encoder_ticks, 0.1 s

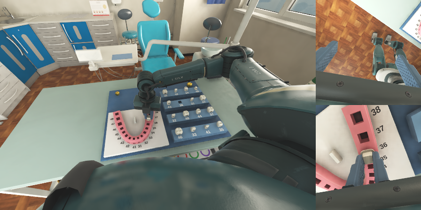R joints 81 45 -99 110 -101 78 -78, 414 -172 73, 0 1 -100, -59 -81 -1, 17. L joints 157 56 -122 96 -53 112 -142, 361 321 471, 0 0 -100, 0 -100 0, 110. Torso joints 470. Base. Head -30 48. Camera 97 -39 536, 58 -33 -74, -50 -87 0
2970,2560,927,3299,899,2935,1164,17,3832,2680,660,3142,1450,3323,428,110,470,0,0,2048,1706,2595

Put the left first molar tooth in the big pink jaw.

2963,2559,924,3294,891,2928,1164,9,3832,2680,659,3142,1450,3323,428,110,470,0,0,2048,1708,2594
